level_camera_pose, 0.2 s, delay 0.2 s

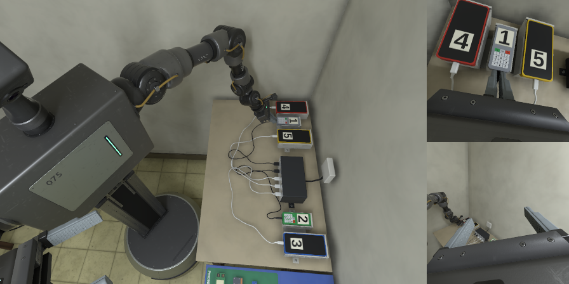R -189 358 51, 86 7 50, 48 -41 -77, 110. L 229 1049 748, 62 79 -5, -8 0 -100, 7. Base. Camera 1104, -6 86 51, 100 7 0
R453589263586507550548459423110 L557762437562579495492500400007 B500500500

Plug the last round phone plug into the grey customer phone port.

L557762437562579495492500400047
